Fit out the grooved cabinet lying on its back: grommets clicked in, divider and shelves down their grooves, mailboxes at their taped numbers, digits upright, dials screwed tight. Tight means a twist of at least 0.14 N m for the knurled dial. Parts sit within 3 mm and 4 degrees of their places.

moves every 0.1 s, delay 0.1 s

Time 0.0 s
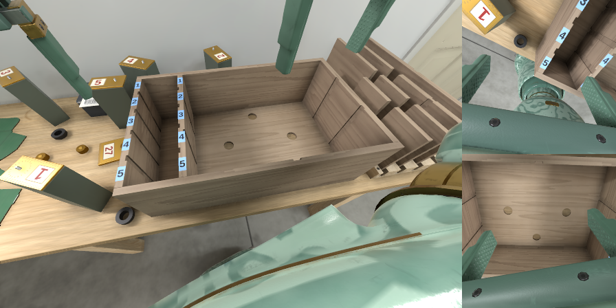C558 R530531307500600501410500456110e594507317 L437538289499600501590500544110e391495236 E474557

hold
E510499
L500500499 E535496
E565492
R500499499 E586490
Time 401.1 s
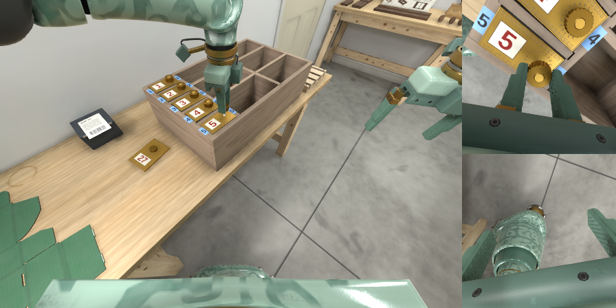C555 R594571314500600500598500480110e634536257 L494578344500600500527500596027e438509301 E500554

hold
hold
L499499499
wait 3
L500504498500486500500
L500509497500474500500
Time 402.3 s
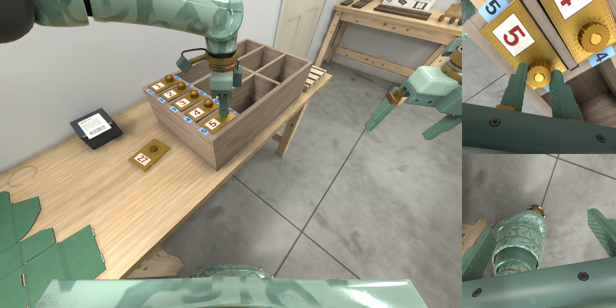C555 R594571314500600500598500480110e634536257 L494582344500600500502500600027e439509301 E500554

L499502499500522500500
L499501499500541500500
L499501499500551500500
L499501499500552500500
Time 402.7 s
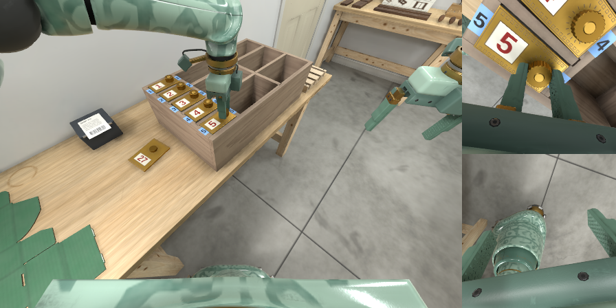C555 R594571314500600500598500480110e634536257 L494582344500600500533500594027e437512302 E500554

L499501499500553500500
L499501499500553499500
L499501500500553499500
L499501500500553499500
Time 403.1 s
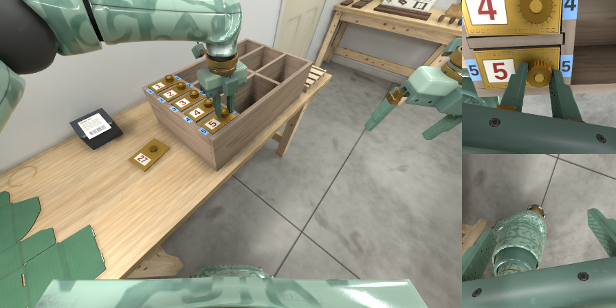C555 R594571314500600500598500480110e634536257 L494582343500600500590500545027e435519304 E500554

L499501500500553500500
L499501499500554500500
L499501499500553499500
L499501499500553499500
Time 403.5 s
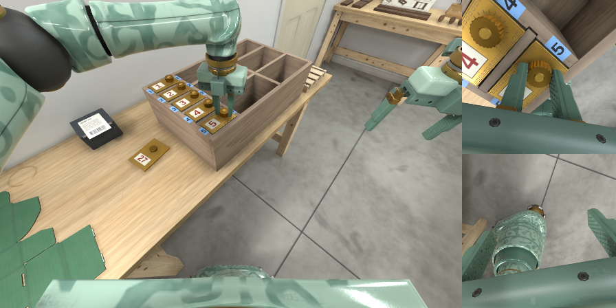C555 R594571314500600500598500480110e634536257 L494582344499600500595501468027e433526305 E500554

L500501499500553499500
L500501500500553499500
L500501499500553499500
L500501499500553499500
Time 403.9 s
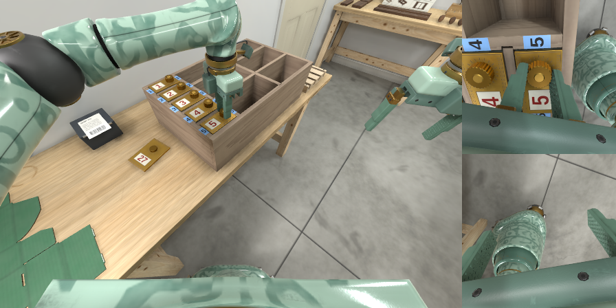C555 R594571314500600500598500480110e634536257 L494582344500600500545500411027e433533306 E500554

L500501499500552500500
L500501499500554500500
L500501499500554500500
L500501499500553499500
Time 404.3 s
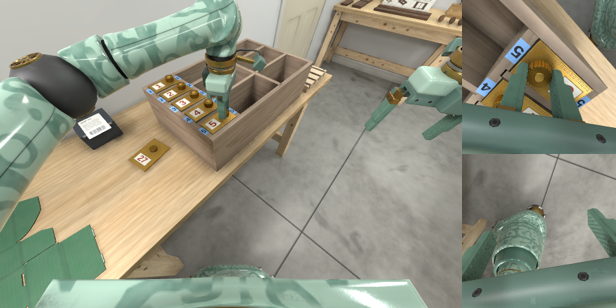C555 R594571314500600500598500480110e634536257 L494582344500600500460500408027e434541306 E500554

L500501498500553499500
L500501498500553499500
L500501498500553499500
L500501498500553499500
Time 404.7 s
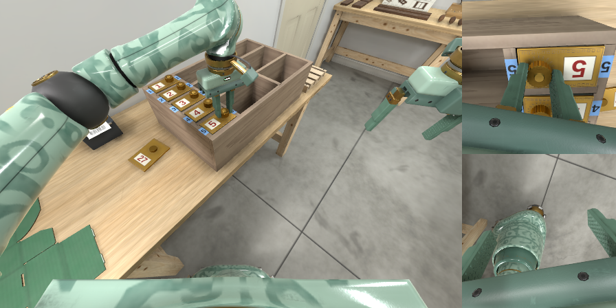C555 R594571314500600500598500480110e634536257 L494582344500600500411500455027e435545306 E500554

L500501498500554499500
L500501498500553499500e502507499
L500501498500553499500e499503499
L499501498500553499500e499502500
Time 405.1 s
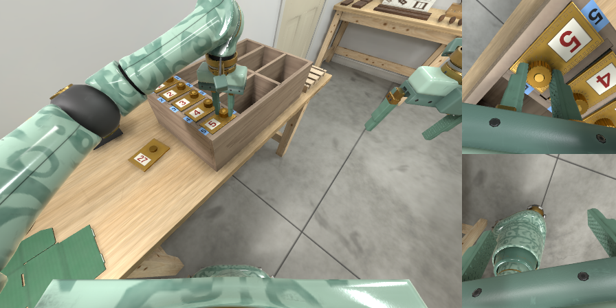C555 R594571314500600500598500480110e634536257 L494582344499600500408499539027e438550305 E500554

L499501497500553499500e498502500
L499501498500553499500e498501500
L499501498499553499500
L499501498499553500500
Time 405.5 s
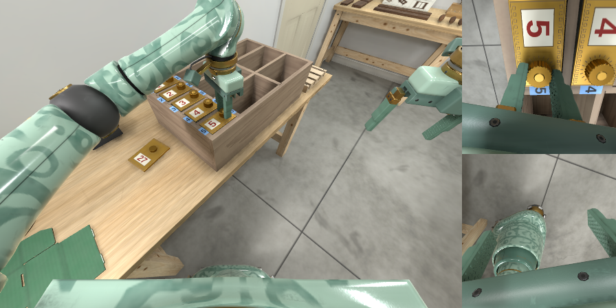C555 R594571314500600500598500480110e634536257 L494582344500600501463499593027e438551305 E500554

L499501497500553500500
L499501498500549499500
L498501498499531499500
L498501498499512500500
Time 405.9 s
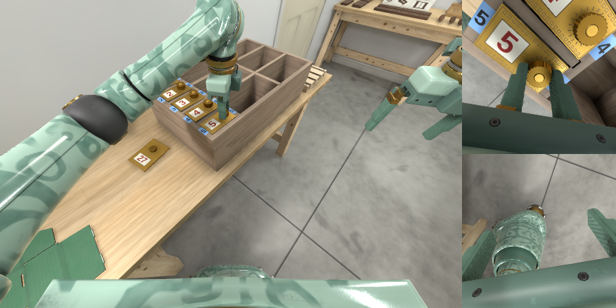C555 R594571314500600500598500480110e634536257 L494582344500600500533500594027e440555304 E500554

hold
hold
L499501498500500501510
hold
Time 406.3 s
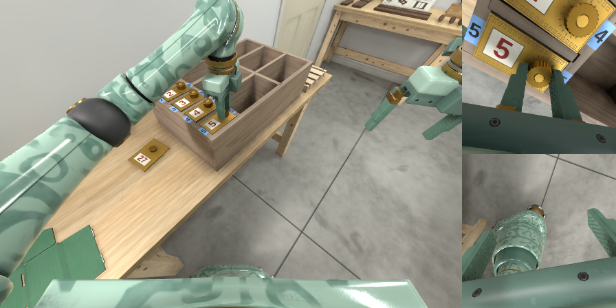C555 R594571314500600500598500480110e634536257 L494582344500600500538500592027e440555304 E500554

hold
hold
L500499500499496500500
L500499500499478500500
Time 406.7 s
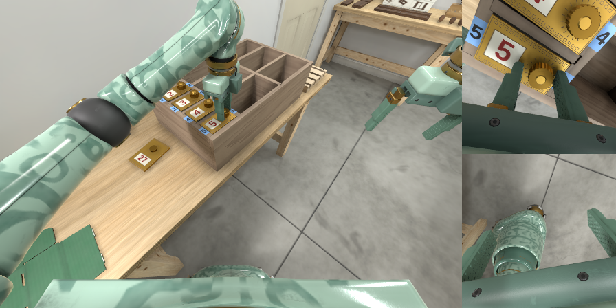C555 R594571314500600500598500480110e634536257 L494583343499600500538500592037e440555304 E500554

L500499499500459500500
L499499499500449500500
L500500499500448500500
L500499500500447501500
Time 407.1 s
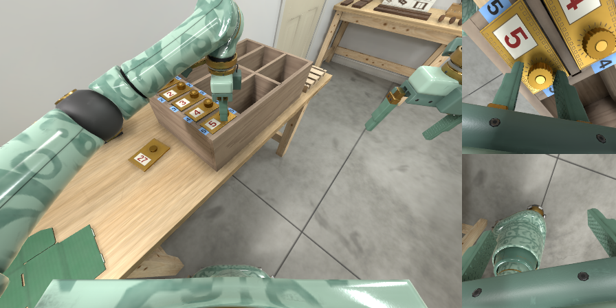C555 R594571314500600500598500480110e634536257 L494583343500600500488500599037e438551305 E500554

L500499500500447501500
L500499500500447500500
L500499500500448500500
L500499500500447500500
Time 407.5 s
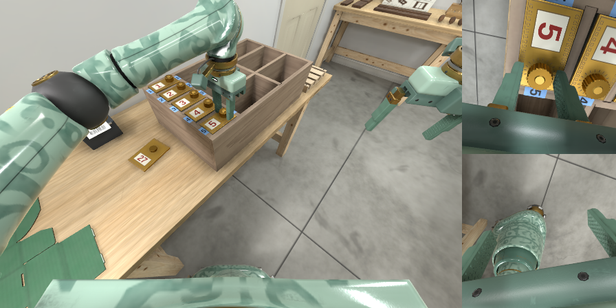C555 R594571314500600500598500480110e634536257 L494583344500600500416500553037e434542306 E500554

L500499499500447500500
L500499499499448500500
L499499500499448500500
L499499500500447501500
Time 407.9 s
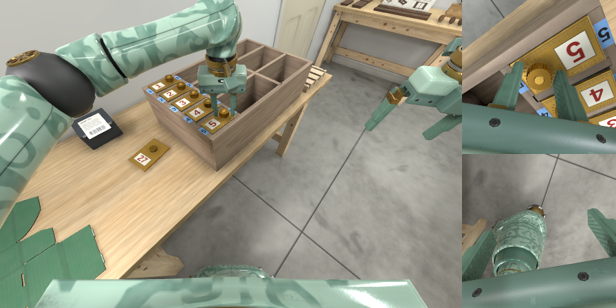C555 R594571314500600500598500480110e634536257 L494583344500600500403500477037e433535306 E500554

L500499499500448501500
L500499499500448500500
L500500500500447500500
L500499500499448500500
